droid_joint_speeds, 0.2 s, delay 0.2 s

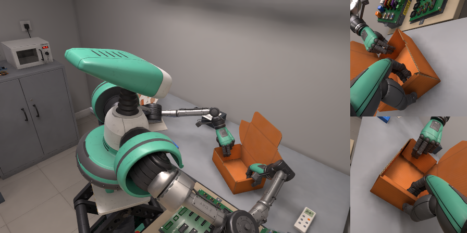R joints 57 47 -51 82 97 -71 -61, 534 -193 51, 3 4 -100, 17 99 4, 4, tips 15 39 123, 22 57 123, 6 58 123, -10 43 55, -22 42 50. L joints 54 24 -46 82 77 -73 -69, 538 25 51, 24 -8 -97, 18 98 -4, 22, tips 15 -25 124, 23 -63 123, 6 -61 123, -10 -43 56, -22 -41 51. Torso joints 259. Base. Camera -129 -663 843, 39 75 -54, 90 -44 5

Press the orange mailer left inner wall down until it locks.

[0.00, 0.00, 0.00, 0.00, 0.00, 0.00, 0.00, 1.00, 0.000, 0.000, 0.000, 0.000, 0.000, 0.000, 0.000, 0.000, 0.000, 0.000, 0.000, 0.000, 0.000, 0.000, 0.000, 0.01, -0.01, 0.00, -0.01, 0.00, 0.00, 0.00, 0.98, 0.010, -0.099, -0.035, -0.003, 0.045, -0.015, -0.002, 0.036, -0.022, 0.001, -0.006, -0.018, 0.000, -0.003, -0.015, 0.000, 0.000, 0.000, 0.00]
